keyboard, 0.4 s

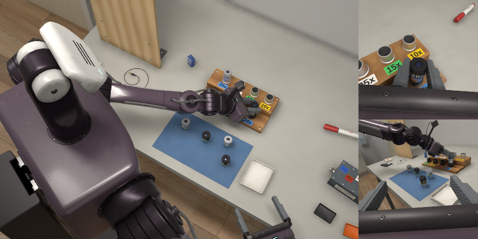R 194 1280 410, -35 7 93, 93 11 34, 110. L 226 1353 787, 77 58 28, 34 0 -94, 27. Base. Camera 2189, -2 88 48, 100 2 0

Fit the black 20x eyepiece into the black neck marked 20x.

L> a2 f3 s1 i1 l4 x27
